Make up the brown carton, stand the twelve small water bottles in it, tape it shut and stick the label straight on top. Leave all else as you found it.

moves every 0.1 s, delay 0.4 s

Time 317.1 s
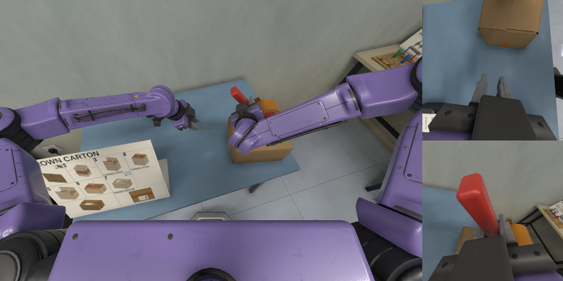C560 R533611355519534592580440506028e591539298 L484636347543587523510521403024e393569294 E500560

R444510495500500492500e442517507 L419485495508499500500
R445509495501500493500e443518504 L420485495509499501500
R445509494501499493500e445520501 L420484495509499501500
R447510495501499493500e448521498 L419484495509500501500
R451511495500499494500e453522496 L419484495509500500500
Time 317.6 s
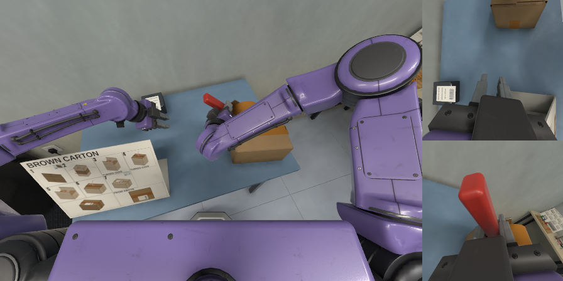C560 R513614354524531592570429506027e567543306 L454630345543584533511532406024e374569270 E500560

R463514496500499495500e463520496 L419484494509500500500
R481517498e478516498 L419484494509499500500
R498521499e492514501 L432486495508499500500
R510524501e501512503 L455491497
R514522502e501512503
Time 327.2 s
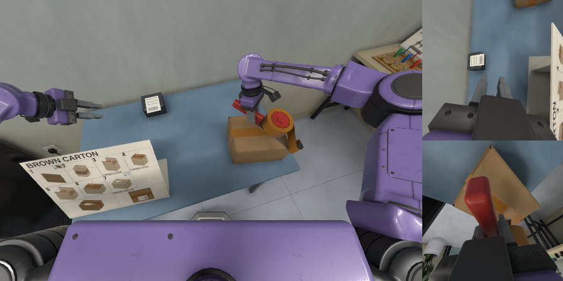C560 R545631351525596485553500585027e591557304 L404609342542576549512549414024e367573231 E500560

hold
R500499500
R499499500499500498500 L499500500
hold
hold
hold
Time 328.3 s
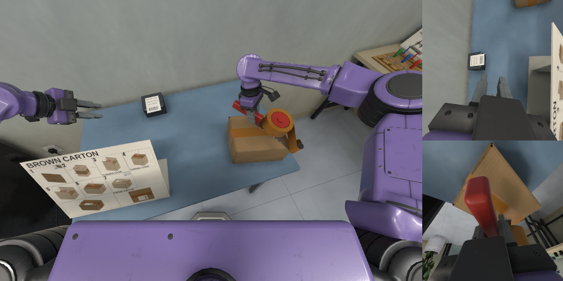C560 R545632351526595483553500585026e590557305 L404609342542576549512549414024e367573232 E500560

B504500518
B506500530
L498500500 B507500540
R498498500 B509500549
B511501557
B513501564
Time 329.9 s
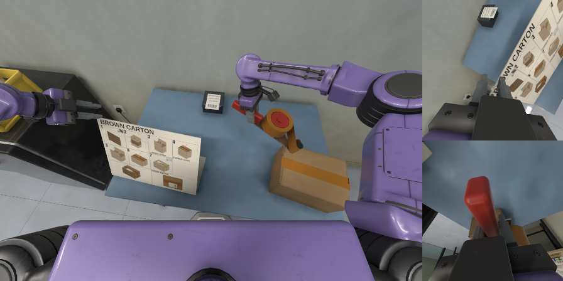C560 R544632351526595484553500585026e589557305 L403609342542576550512549414024e367573231 E500560

B515501576
L501500500 B514501570
B513501565
B511501556
R501498499 B509501547
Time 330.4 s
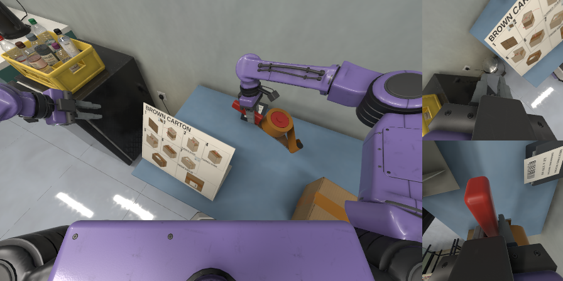C560 R544632351526595483553500585026e589557305 L403609341542576550512549414024e367573231 E500560

L501499500 B507501538
B506501528
L502499500 B504500518
R502498499
L502499500
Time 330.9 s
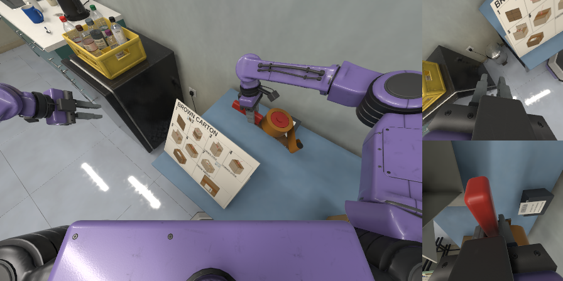C560 R545632351526595483553500585026e589557305 L403609341542576549512549414024e367573231 E500560

hold
hold
L500500500
R500499499
hold
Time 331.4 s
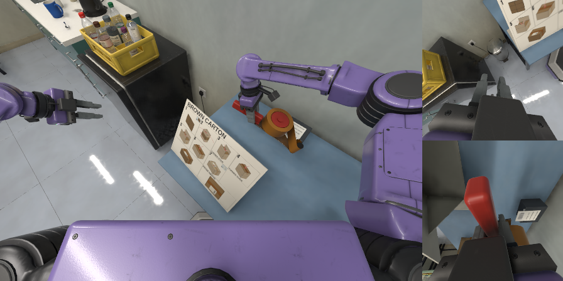C560 R545632351526595483553500585026e590557304 L404609342542576549512549414024e367573231 E500560

hold
hold
R500522499
R499545500e495525505
R499568500e492538507
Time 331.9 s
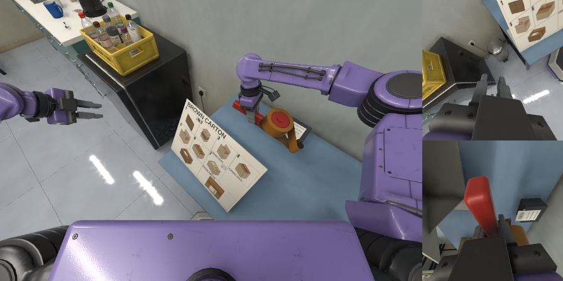C560 R545632351526595484553500585026e590557305 L404609342542576549512549414024e367573232 E500560

R499577500
R500581500
R500581499e484546504
R500577499500499498500
R500572498499499497500
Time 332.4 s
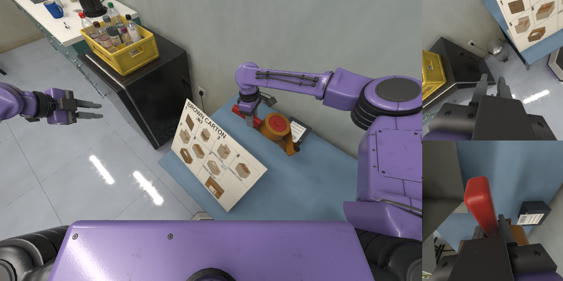C560 R545641351526595483553500585027e589562306 L404609342542576550512549414024e367573232 E500560

R501563498498500495500
R501554498496500493500
R502542498495500491500e465534498
R501531498495500490500
R501522498
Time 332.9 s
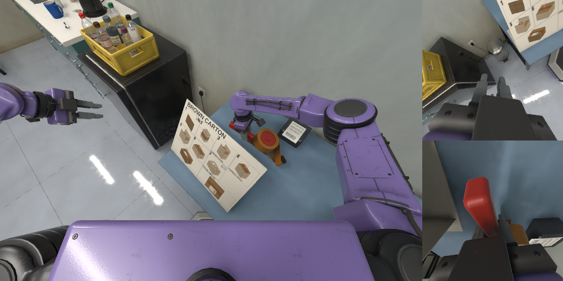C560 R545671352527595483553500585027e582579308 L404609342542576550512549414024e367573232 E500560

R501513499500500497530
hold
R501502500501500501500
hold
hold
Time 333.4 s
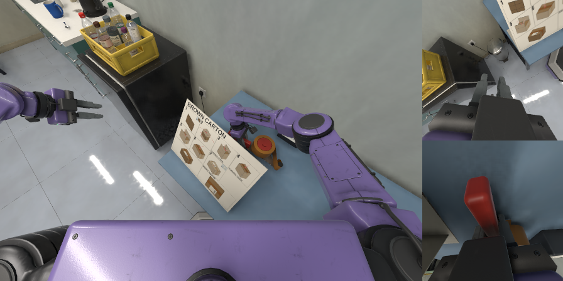C560 R546686351537590477553501585027e569592308 L404609342542576550512549414024e367573232 E500560

hold
hold
hold
hold
hold
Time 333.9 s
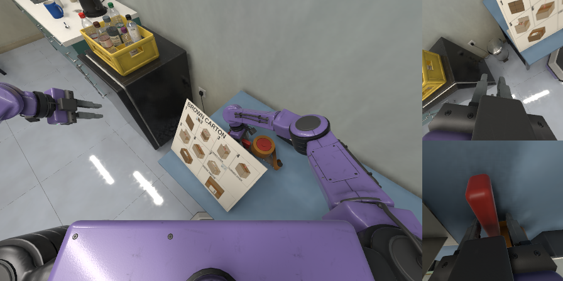C560 R546687351537590477553500585056e569592308 L404609342542576550512550414024e367573232 E500560

R492481505
R486461511500499500500
R491447516497495498500
R505445518493489496470e495478506
R528454518487482493500e496487503
R548462518483475491500e501494502
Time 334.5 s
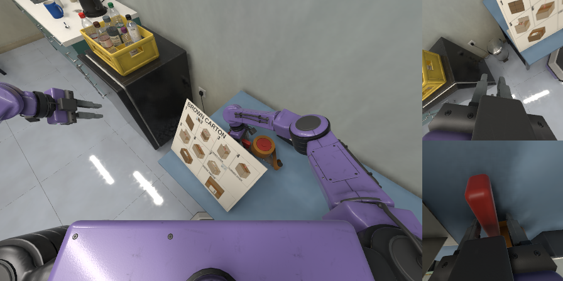C560 R545687351537590477553500585056e569592308 L404609342542576550512550414024e367573232 E500560

R561471515480471489500e505497500
R567475512479469488500e512497499
R562479505478468488500
R555483500478468487500
R544487496478467487500
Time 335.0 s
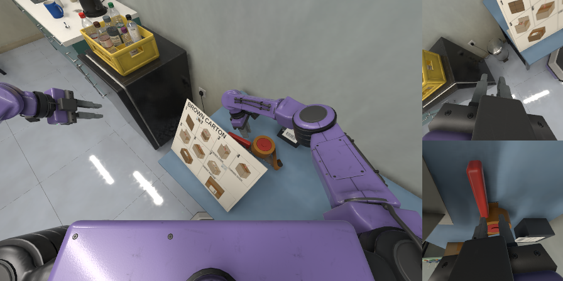C560 R549669357545586475540506591026e568584310 L404609342542576550512550414024e367573232 E500560

R536490494479467487500
R529493493478467488500e515498498
R526494492478468488500e517499497
R525495491478468488500e520500496
R524495490479468488500
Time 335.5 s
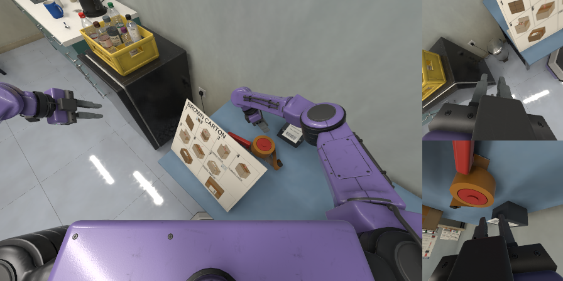C560 R570661360567571476504528596026e573583310 L404609342542576550512549414024e367573232 E500560

R523496489479468488500
R523496488479468488500
R522497486479468488500e528496492
R522498486478468488500
R521498486479468488500
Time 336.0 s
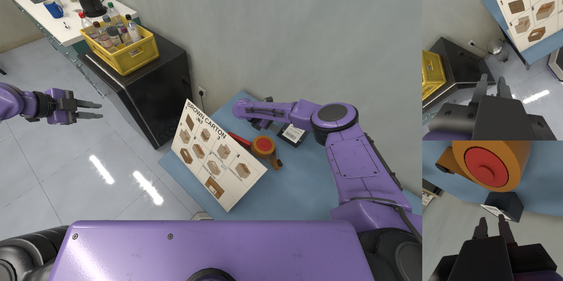C560 R581659357583554491473555579026e579582308 L404609342542576549512549414024e367573232 E500560

R521498486479468488500
R520499486479468488500e533493485
R519499486478468488500e534493483
R518500487478468488500e533493482
R516501488479468488500e531490482
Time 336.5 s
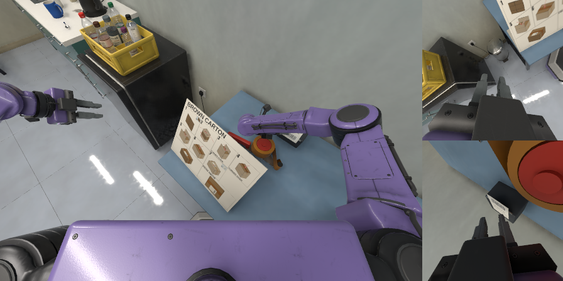C560 R589658352590542514457578546026e590580306 L404609342542576550512549414024e367573232 E500560

R513505488480468488500e527491483
R507511490481467489500e521492486
R494525492486467491500e508502494
R481538495492468494500e496510502
R480536497496475497500
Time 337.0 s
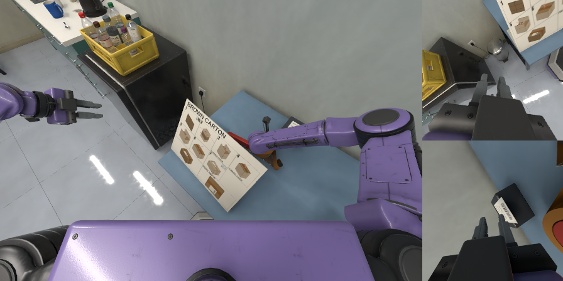C560 R596657347584536540459591504026e602577300 L404609342542576550512549414024e367573232 E500560

hold
hold
R497504499500497501500
hold
hold
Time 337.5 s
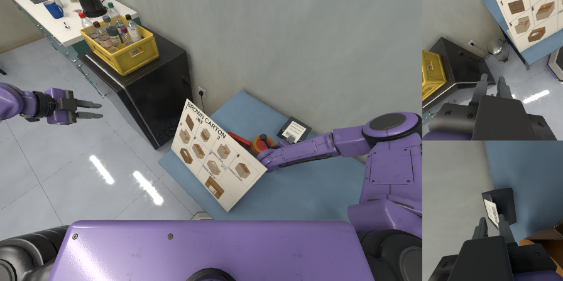C560 R594667345565536567475593474026e604579298 L404609342542576550512550414024e367573232 E500560

hold
R509502511
R517503521
R522503526
R521503523
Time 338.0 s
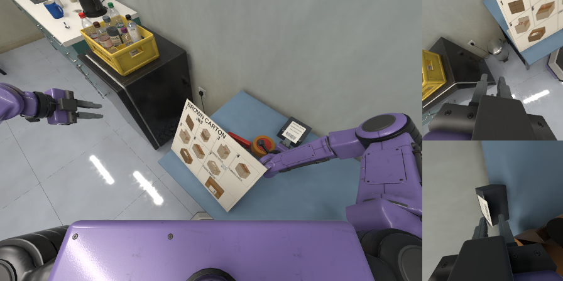C560 R592669345562536569476593473026e604579298 L404609342542576550512549414024e367573232 E500560

R514501515e502498499
R508500509500500500474
hold
hold
hold
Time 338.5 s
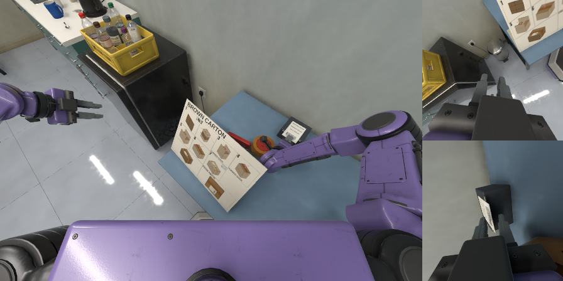C560 R597670350562536569476593473026e603578299 L404609342542576550512549414024e367573232 E500560

hold
hold
hold
hold
R500503500 L502500501
